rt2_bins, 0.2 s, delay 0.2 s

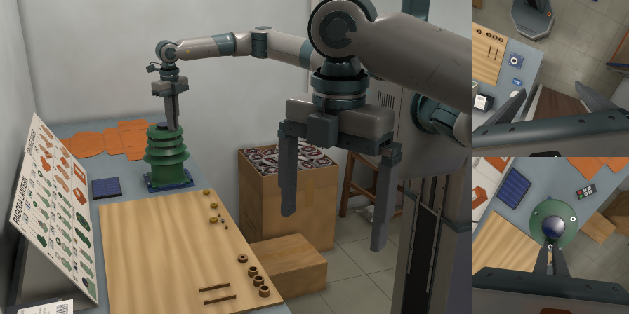R 537 -640 229, 0 1 -100, -85 -53 0, 11. L 478 477 438, 0 0 -100, -54 84 0, 128. Base. Camera 748 1001 770, -24 -90 -38, -96 26 -2

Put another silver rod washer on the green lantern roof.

0 128 128 128 128 128 128 238 128 128 128 128 128 128 0 128 128 128
